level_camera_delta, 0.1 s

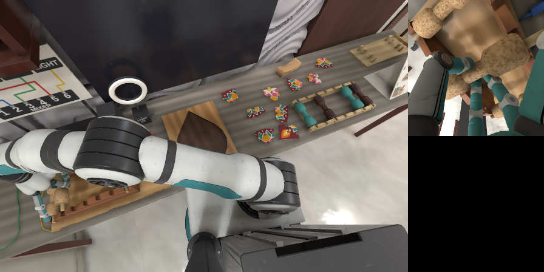R -519 677 134, 2 100 0, 93 -2 35, 19, tips 0 -19 145, 117 -38 125, 10 14 152, -10 14 153, -112 -37 129. Base. Camera 843, 0 90 44, 100 0 0

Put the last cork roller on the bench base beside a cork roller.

R473512488500500501485t500514492i500500500m497489495r502489496l500500500
